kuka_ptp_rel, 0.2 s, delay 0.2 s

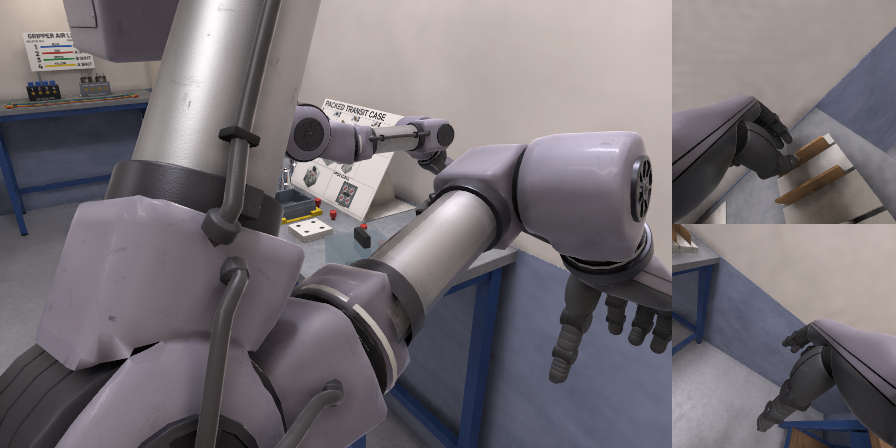R joints -38 21 141 6 -65 18, 284 -312 196, 0 0 -100, 100 0 0, 96, tips 15 -12 123, 26 105 124, 5 106 125, -16 106 122, -40 102 103. L joints 28 -3 59 6 -47 -15, 647 216 90, 7 -1 -100, -97 21 -7, 17, tips 15 -30 125, 22 -63 126, 5 -63 125, -11 -40 66, -27 -38 60. Torso joints 660. Base. Camera -138 -500 501, 49 78 -40, 84 -54 -1

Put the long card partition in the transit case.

L: PTP_REL {A1 0.32, A2 0.10, A3 -0.65, A4 0.16, A5 0.33, A6 -0.10}
